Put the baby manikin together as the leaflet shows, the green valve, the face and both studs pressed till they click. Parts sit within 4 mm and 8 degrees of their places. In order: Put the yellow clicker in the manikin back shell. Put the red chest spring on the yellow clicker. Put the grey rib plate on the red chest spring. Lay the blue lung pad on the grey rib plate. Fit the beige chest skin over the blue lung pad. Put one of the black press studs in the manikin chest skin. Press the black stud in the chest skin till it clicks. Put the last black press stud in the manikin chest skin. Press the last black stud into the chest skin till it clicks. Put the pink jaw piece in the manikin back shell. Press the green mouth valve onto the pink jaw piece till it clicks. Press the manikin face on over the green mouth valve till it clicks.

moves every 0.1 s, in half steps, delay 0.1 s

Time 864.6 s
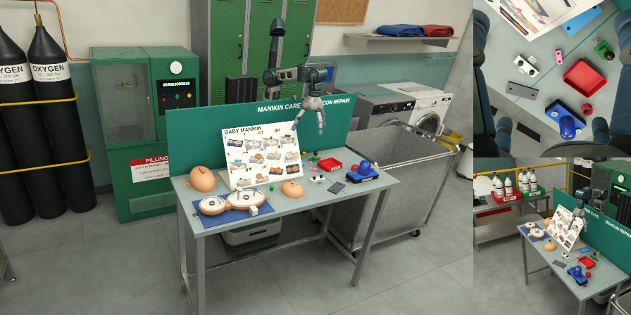C528 R604643607500600500592500539160t500407658i593500658m500593658r407500658e559595661

hold
R500494500
R500480500e500482500
R500464500e500464500
R500456500e500456500
R500458500e500458500
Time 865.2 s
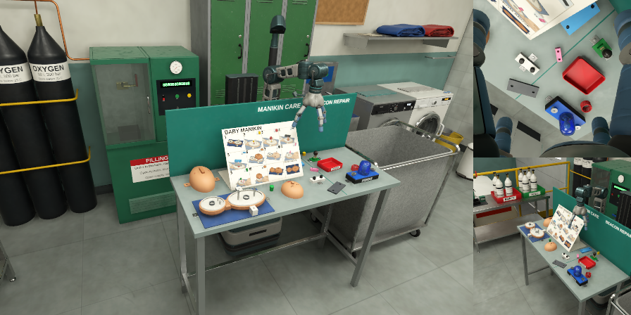C528 R604637607500600500592500539160t500407658i593500658m500593658r407500658e560592661

R500468500e498462502
R500484500e498478502
hold
hold
hold
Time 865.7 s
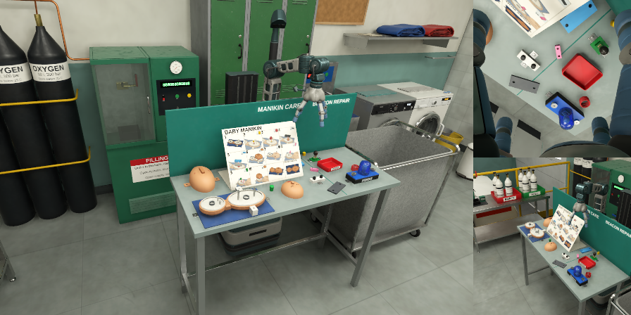C528 R604632607500600500592500539160t500407658i593500658m500593658r407500658e559584661

hold
R498484502498508498500
R495464505494520497500
R486432518489536493500
R476408531485550492500
R463404547485552490500
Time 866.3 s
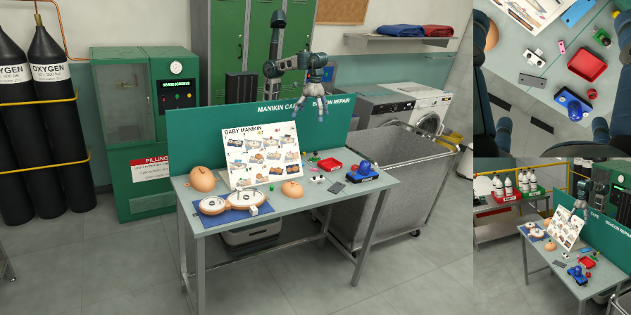C528 R602622609503600494598498520160t500407658i593500658m500593658r407500658e558584666

R456416554489546489500
R461440545493534491500
R475464529495520495500
R490484513498508498500
hold
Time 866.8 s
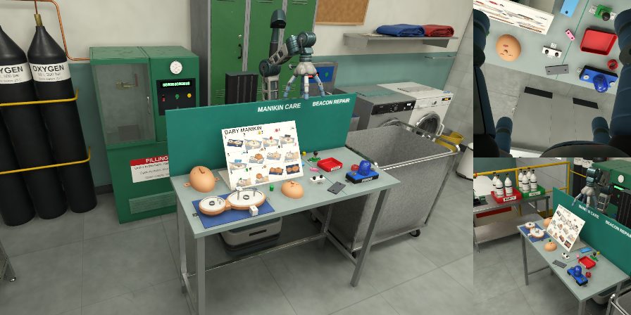C528 R594605619507598483599491489160t500407658i593500658m500593658r407500658e555585675

hold
hold
hold
B500500497
B500500491
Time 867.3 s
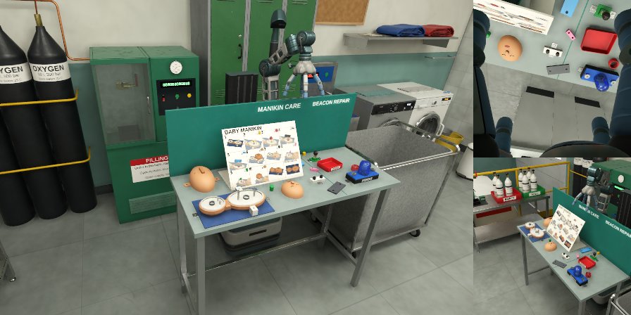C528 R594605620507598483599491489160t500407658i593500658m500593658r407500658e555586675

B500500483
B500500475
R498500500 B500500469
B500500464
B500500458
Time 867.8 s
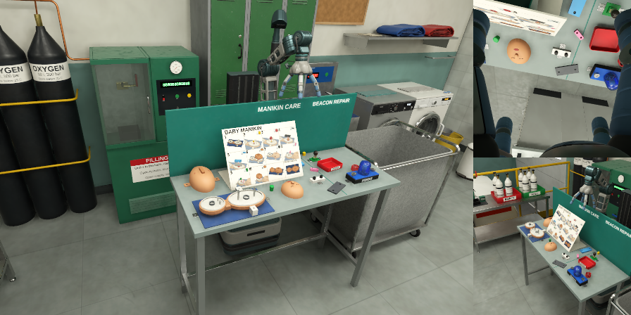C528 R585605615506598483598491480160t500407658i593500658m500593658r407500658e551586674

B500500452
R498500498 B500500447
B500500442
B500500438
R500500500500502500500 B500500433
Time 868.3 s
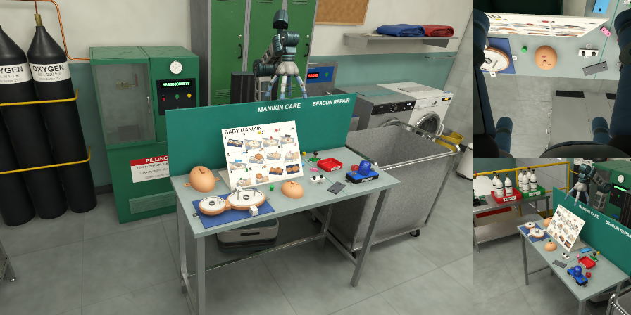C528 R564605607502598482592491461160t500407658i593500658m500593658r407500658e542586671

B500500429
B500500426
B500500423
B500500420
R498500500 B500500418
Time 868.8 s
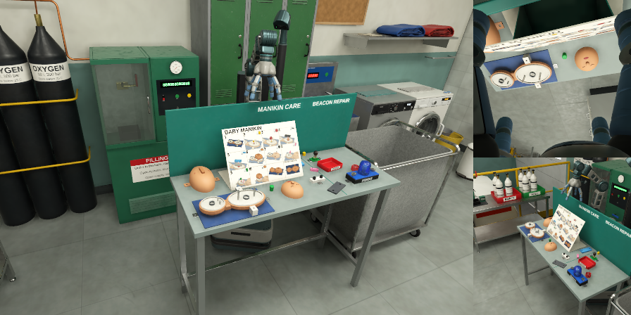C528 R537605603497598482579491439160t500407658i593500658m500593658r407500658e532586671

B500500417
B500500417
B500500417
B500500417
B500500417
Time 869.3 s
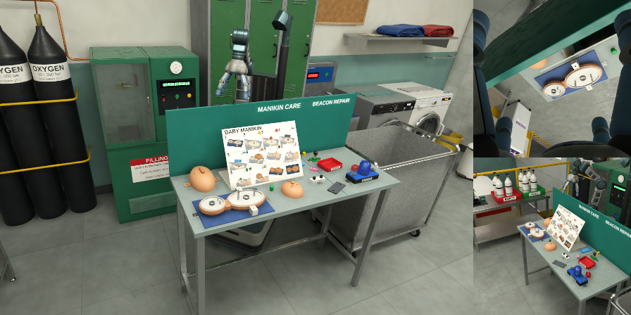C528 R502605608492598484556491418160t500407658i593500658m500593658r407500658e518586674

B500500418
B500500421
B500500424
B500500427
B500500430
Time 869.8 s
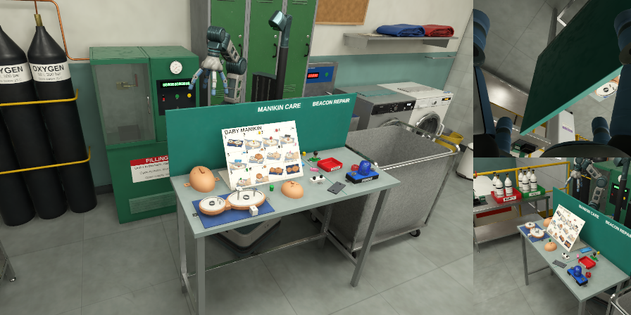C528 R471605623487598487528491404160t500407658i593500658m500593658r407500658e507586681

B500500434
B500500439
B500500444
B500500449
R502500498 B500500455
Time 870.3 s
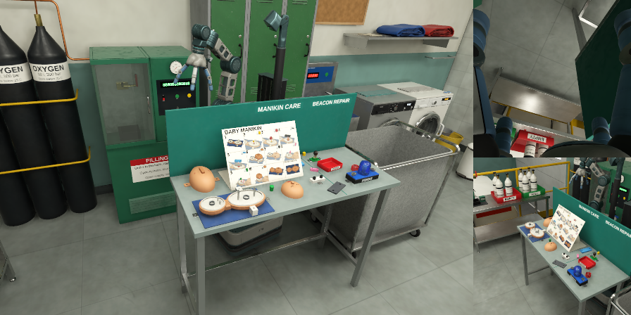C528 R450605642485598491504491400160t500407658i593500658m500593658r407500658e499586689

B500500461
B500500467
B500500473
B500500479
B500500486
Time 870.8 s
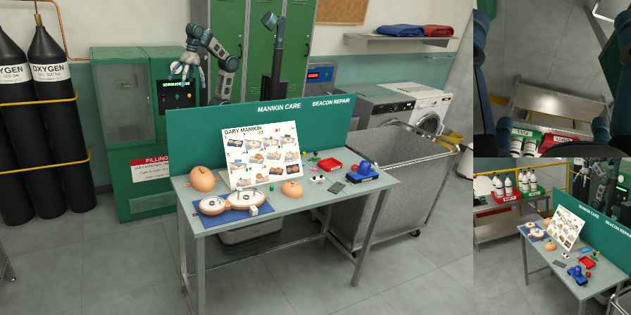C528 R441605655483598493489491401160t500407658i593500658m500593658r407500658e496586695

R502498500500498500500 B500500493
hold
R500500500
hold
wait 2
R506510501502500498500
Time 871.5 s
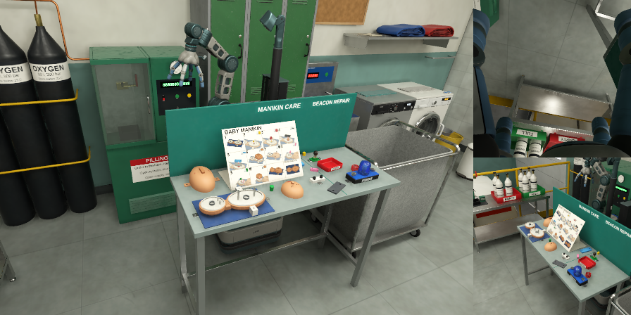C528 R439605657483598493488491401160t500407658i593500658m500593658r407500658e495586695

R512526501501500494500
R525548503503500490500
R535568504507500487500
R547588504508500481500
R551600504510500479500
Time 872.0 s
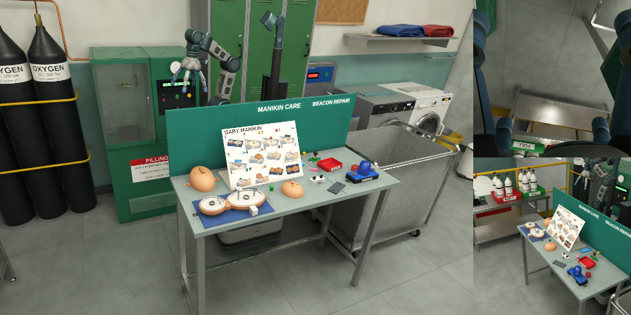C528 R446617657491600497487496401160t500407658i593500658m500593658r407500658e501587700

R547594506510500479500
R541578505508500483500
R529554505505500487500
R517534504503500492500
R508516501
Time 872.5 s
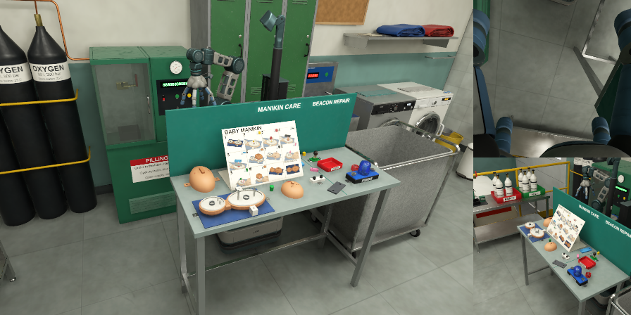C528 R456637659506600503487504401160t500407658i593500658m500593658r407500658e505589704

hold
hold
hold
hold
B504500499
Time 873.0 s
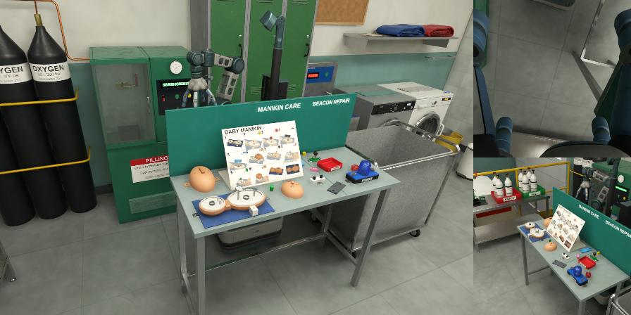C528 R457639659508600504487505401160t500407658i593500658m500593658r407500658e505589704

B512500499
B522500498
B530500498
B538500497
B545500496
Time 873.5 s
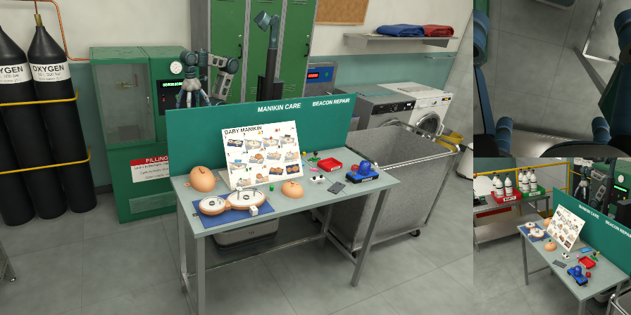C528 R447639655508600504486505401160t500407658i593500658m500593658r407500658e497589701

B551500496
B556500496
B561500495
B565499495
B567499495
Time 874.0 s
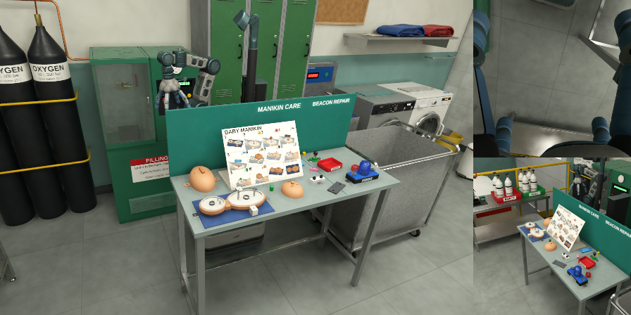C528 R418639645508600503485505401160t500407658i593500658m500593658r407500658e469589690

B569500496
B569500497
B567500495
B565500495
B562500495
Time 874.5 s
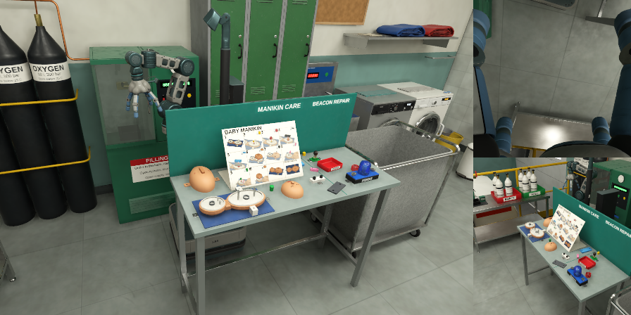C528 R378639632508600503483505402160t500407658i593500658m500593658r407500658e427589675

B557500495
B552500496
B546500497
B539500497
B531500497
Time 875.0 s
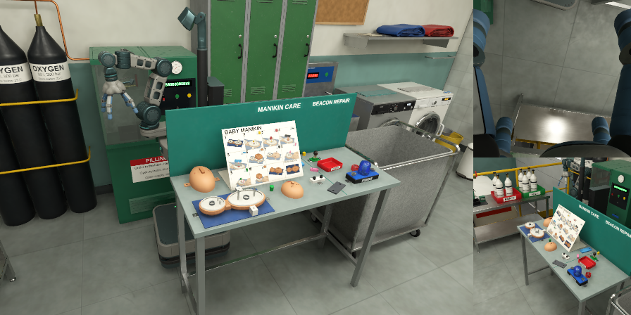C528 R353639625508600503481505402160t500407658i593500658m500593658r407500658e405589668

B522500498
B514500499
hold
B502500502
B504500505
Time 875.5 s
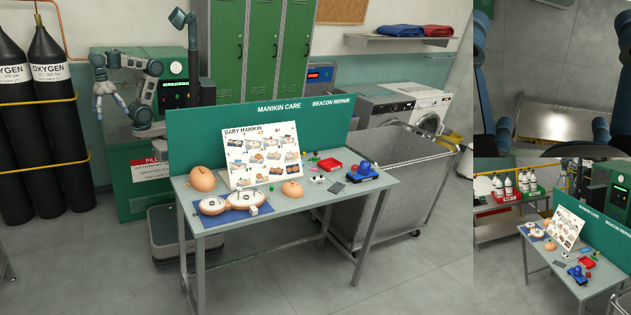C528 R345639622508600503481505402160t500407658i593500658m500593658r407500658e394589664

B508500509
B512500512
B515500515
B518500518
B521500520
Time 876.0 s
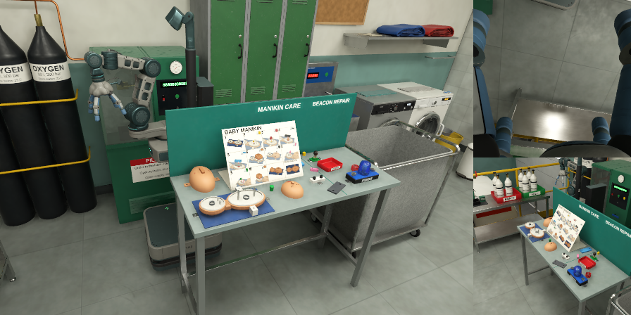C528 R341639617508600503485505401160t500407658i593500658m500593658r407500658e390589661

R500500498500498500500 B524500523
B527500526
B531501529
B534501532
B536501534
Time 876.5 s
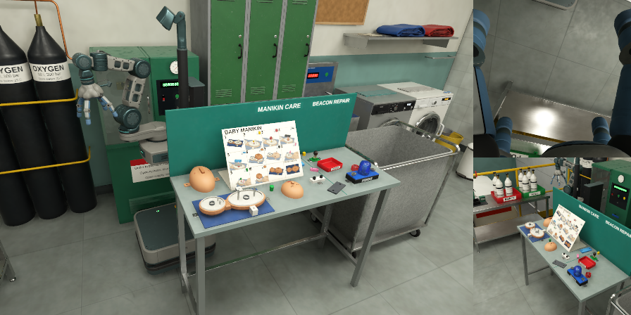C528 R332639601507600504497505400160t500407658i593500658m500593658r407500658e375589651

B539501536
B542501540
B545502542
B548502545
B550502546
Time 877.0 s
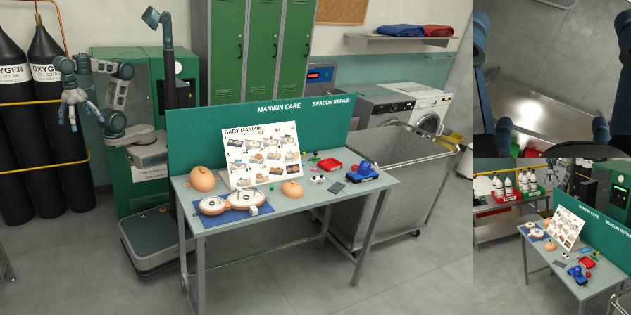C528 R324639581507600505511505401160t500407658i593500658m500593658r407500658e361589638

B553502548
B555503551
B557503553
R502500500 B559503554
B561503555
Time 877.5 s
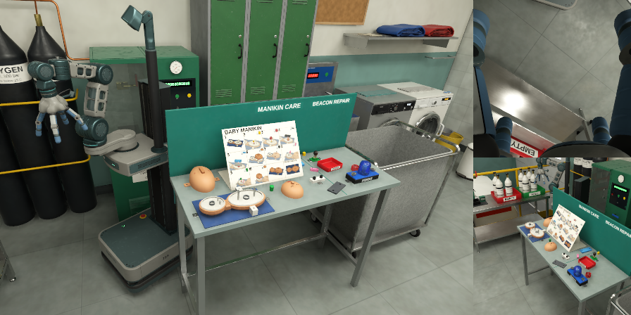C528 R316639551506600507530505405160t500407658i593500658m500593658r407500658e342589614

B563504558
B565504560
B567504561
B568504561
B569504563
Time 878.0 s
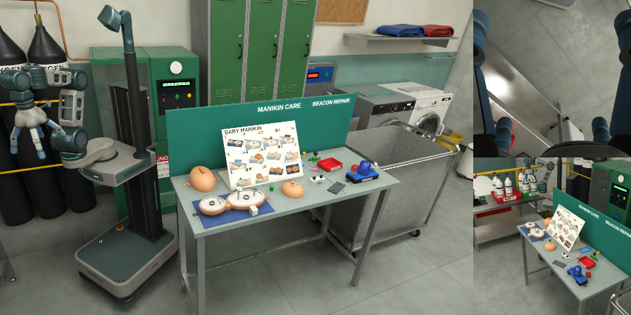C528 R315639509504600508553505415160t500407658i593500658m500593658r407500658e323589574

B570505565
B572505566
B573505565
B573505565
B573505568
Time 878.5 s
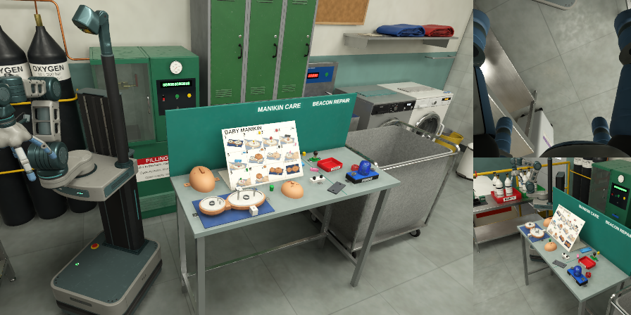C528 R324639473502600508571505430160t500407658i593500658m500593658r407500658e317589542

B574505568
B575505568
B575505568
B575505568
B575506568
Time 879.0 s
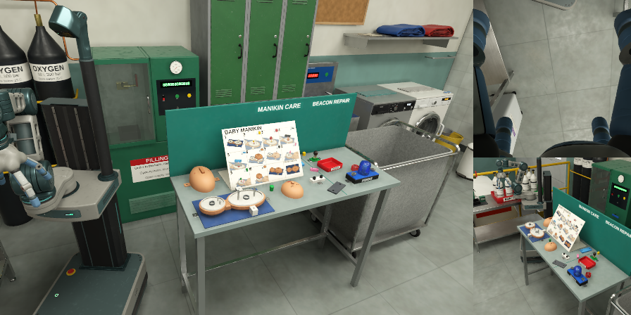C528 R344639434500600509587505451160t500407658i593500658m500593658r407500658e319589499

B574506568
B574506566
B574505565
B573505565
B572505565
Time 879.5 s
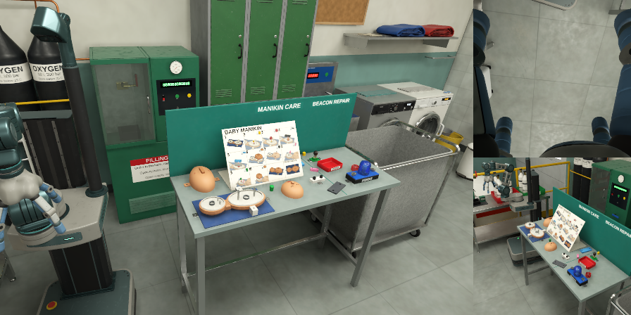C528 R374639403497600508597505477160t500407658i593500658m500593658r407500658e332589458

B571505564
B570505561
B568505559
B567504558
B565504556
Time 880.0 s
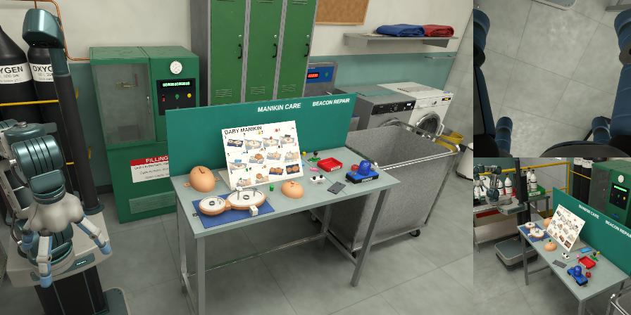C528 R412639380495600507600505505160t500407658i593500658m500593658r407500658e360589418

B564504555
B562504554
B560503551
B558503549
B557502547
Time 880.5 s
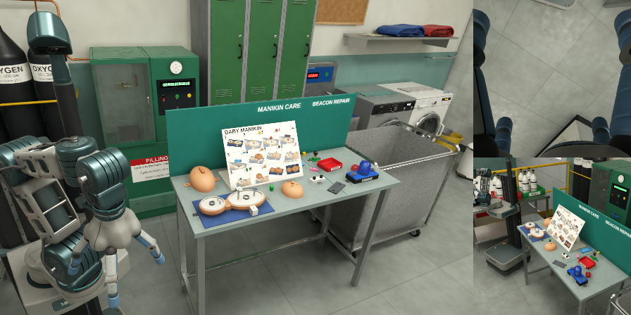C528 R443639370494600506597505525160t500407658i593500658m500593658r407500658e382589399

B554502546
B551502545
B549502543
B547502540
B544501538
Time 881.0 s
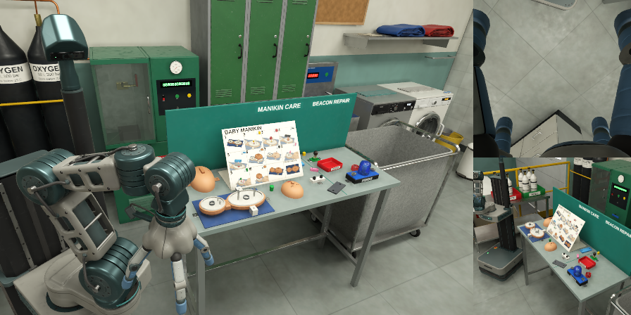C528 R476639367493600505590505544160t500407658i593500658m500593658r407500658e413589381

B541501535
B539501533
B536501532
B533501528
B529500525
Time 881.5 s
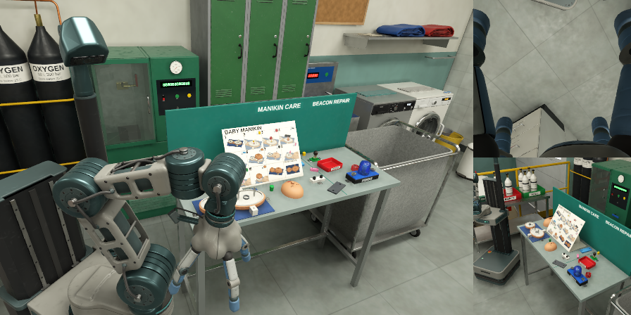C528 R498639368492600503583505555160t500407658i593500658m500593658r407500658e434589374

B526500522
R500500498 B524500521
B521500520
B517500517
B514500514
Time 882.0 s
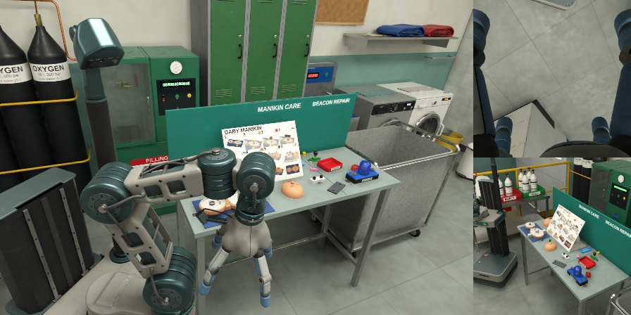C528 R511639370492600503579505561160t500407658i593500658m500593658r407500658e444589371

B511500511
B507500508
B504500506
hold
hold
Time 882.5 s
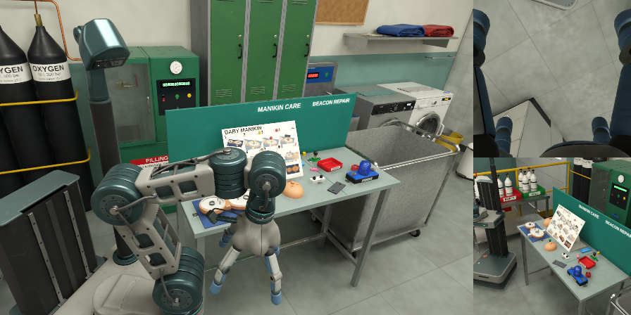C528 R515639371492600503577505563160t500407658i593500658m500593658r407500658e450589370

hold
R500500498500510500500t500503500i497500500m500497500r503500500 B500500500
R502502498498524498500t500512500i488500500m500488500r512500500
R505504495496542497500t500512500
R507504491494562497500t500511499i489500499m500489499r511500499
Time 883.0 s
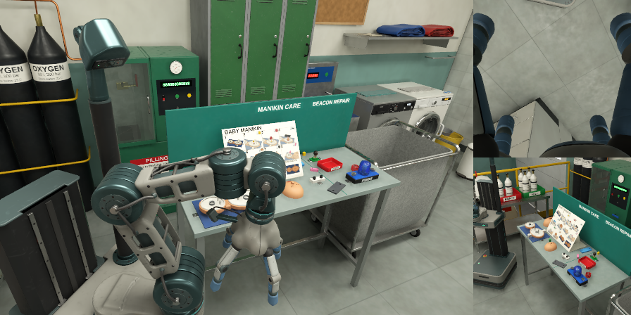C528 R515639370493600502584505554152t500415658i586500658m500586658r414500658e450589371

R509506489494578497500t500511499i490500499m500490499r510500499
R509508489495586495500t500512500i489500500m500489500r511500500
R509506489495584493500t500513500i488500500m500488500r512500500
R507504489495572495500t500513500i488500500m500488500r512500500
R505504493498552496500t500512500i488500500m500488500r512500500
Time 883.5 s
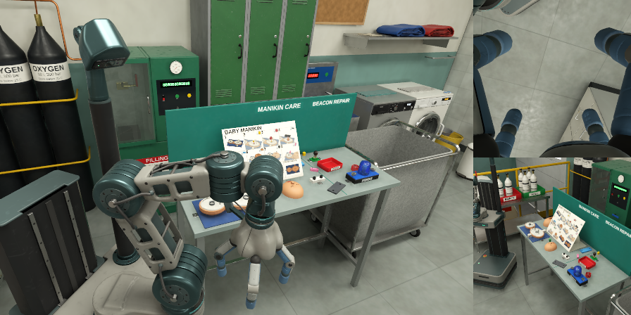C528 R518641367498600500599502484116t500434657i569500658m500569658r431500658e449590376

R503504496500532498500t500512500i488500500m500488500r512500500
R502502498500516498500t500512500i488500500m500488500r512500500
Rt500512500i488500500m500488500r512500500
Rt500512500i488500500m500488500r512500500
Rt500512500i488500500m500488500r512500500
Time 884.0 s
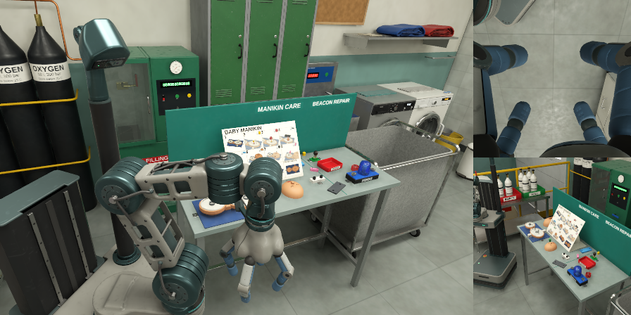C528 R518641367500600500593500463079t500453657i551500658m500551658r448500658e449590379

Rt500512500i488500500m500488500r512500500
Rt500511500i488500500m500488500r512500500 B501500501
Rt500505500i488500500m500488500r512500500 B506500504
Rt500501500i499500500m500499500r501500500 B512500509
R502500500t500511497i485500495m500485495r515500495 B518500514
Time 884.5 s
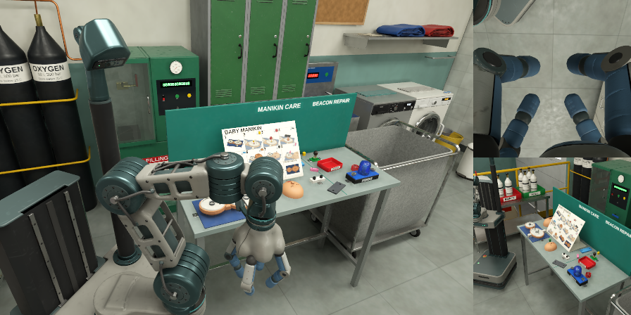C528 R520641367500600500594500465046t500468657i534500658m500534658r466500658e450590379

Rt500502500i496500500m500496500r504500500 B524500518
Rt500508497i485500495m500485495r515500495 B530501522
Rt500496501i502500502m500502502r498500502 B535501526
B541501529
B546501532
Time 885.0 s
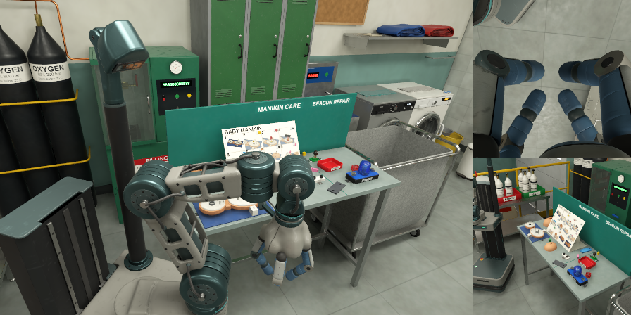C528 R536641371500600500596500473033t500473656i525500656m500525656r475500656e463590377

B550502538
B554502542
R500500502 B559502544
B562502545
B565503549
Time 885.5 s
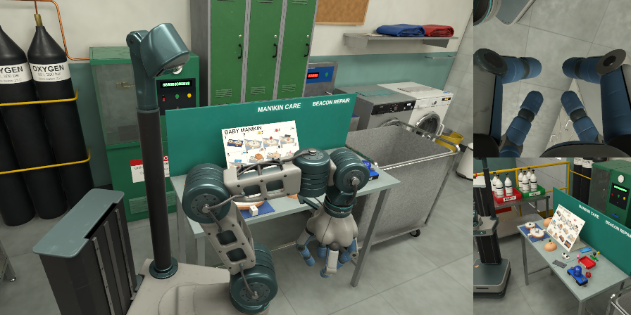C528 R565641380500600500599500488039t500471657i529500657m500529657r471500657e491590375

B567503551
B569503552
B570504553
B572504555
B572504553
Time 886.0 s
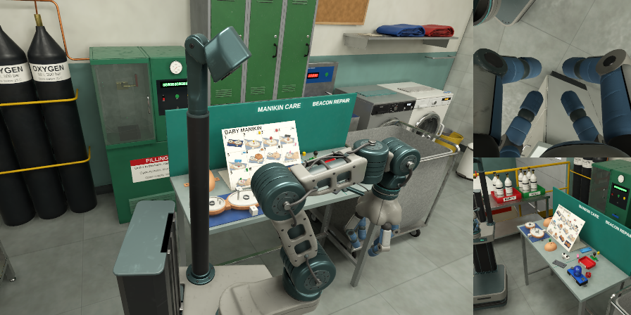C528 R600641399500600500600500509039t500471657i529500657m500529657r471500657e528590379

B572504552
B571504552
B569504551
B567503550
B566503548
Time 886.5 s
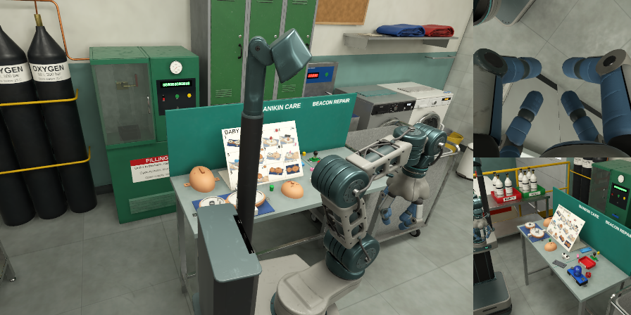C528 R631641426500600500596500529039t500471657i529500657m500529657r471500657e565590391

B563503546
B560503545
B556503541
B551502538
B547502534
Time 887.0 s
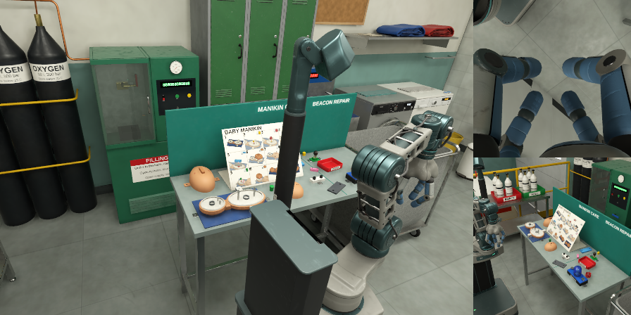C528 R652641453500600500589500545039t500471657i529500657m500529657r471500657e594590408

B542502531
B537502527
B532501522
B526501517
R502500498 B520501513
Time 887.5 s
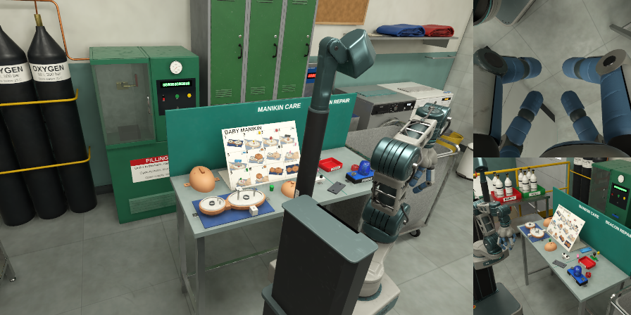C528 R663641472500600500584500555039t500471657i529500657m500529657r471500657e611590421

B514501509
B508501504
B503501503
B502501507
B504501515
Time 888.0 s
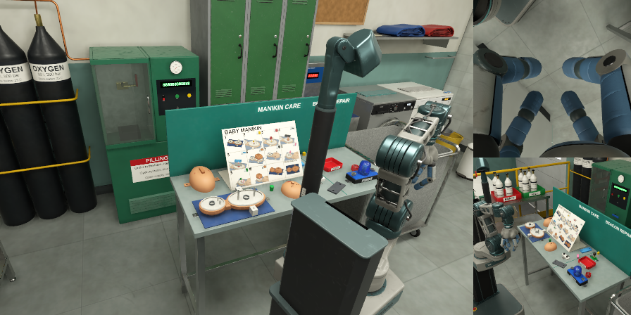C528 R666641476500600500582500557039t500471657i529500657m500529657r471500657e616590426

B507501523
R498500502 B511501529
B514501534
B516501538
B518501543
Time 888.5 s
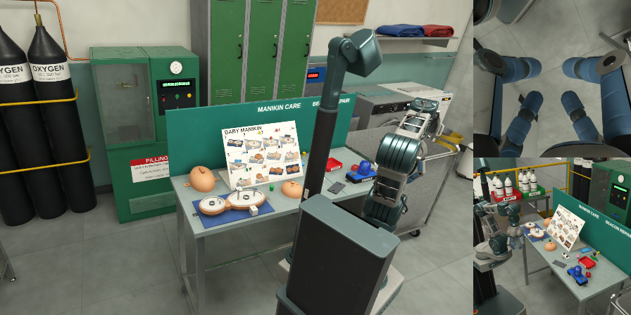C528 R662641487500600500575500566039t500471657i529500657m500529657r471500657e618590430

B521502550
B523502556
B524502559
B526502562
R500500500500498500500 B528502567
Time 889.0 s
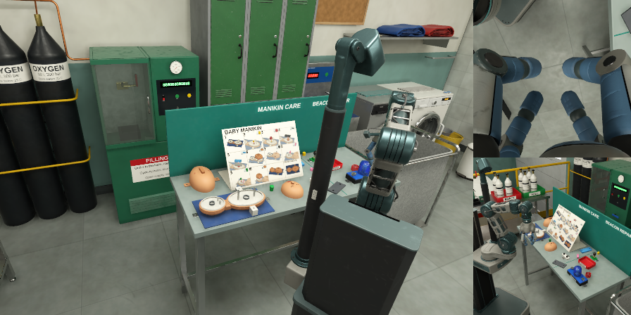C528 R651641507500600500559500581039t500471657i529500657m500529657r471500657e621590442

B529502570
B530502573
B531502576
R498500500 B531503578
B531503579
